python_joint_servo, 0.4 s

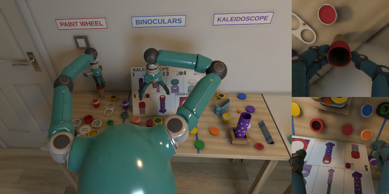R joints 141 82 -74 123 122 -99 -15, 389 -188 229, -1 -1 -100, 0 100 -1, 126, tips 0 -75 146, 12 74 147, -12 74 147. L joints 134 38 -101 41 -64 89 59, 686 132 118, -1 0 -100, 86 51 0, 34, tips 0 25 145, 12 -27 146, -12 -25 146. Torso joints 318. Base. Camera -467 -78 984, 74 -6 -67, -14 -99 -7
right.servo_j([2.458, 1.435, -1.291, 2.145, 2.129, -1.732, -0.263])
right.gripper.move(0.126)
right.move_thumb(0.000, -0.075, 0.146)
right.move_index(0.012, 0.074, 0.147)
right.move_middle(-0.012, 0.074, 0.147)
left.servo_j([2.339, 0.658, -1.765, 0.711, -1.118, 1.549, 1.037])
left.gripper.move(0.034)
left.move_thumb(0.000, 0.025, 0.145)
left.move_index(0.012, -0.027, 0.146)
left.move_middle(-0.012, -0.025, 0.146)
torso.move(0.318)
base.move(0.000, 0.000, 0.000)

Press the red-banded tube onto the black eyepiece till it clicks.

right.servo_j([2.459, 1.436, -1.290, 2.145, 2.130, -1.733, -0.262])
left.servo_j([2.457, 0.798, -1.789, 1.034, -1.082, 1.536, 1.215])
left.gripper.move(0.019)
left.move_thumb(0.000, 0.009, 0.140)
left.move_index(0.012, -0.014, 0.143)
left.move_middle(-0.012, -0.014, 0.143)
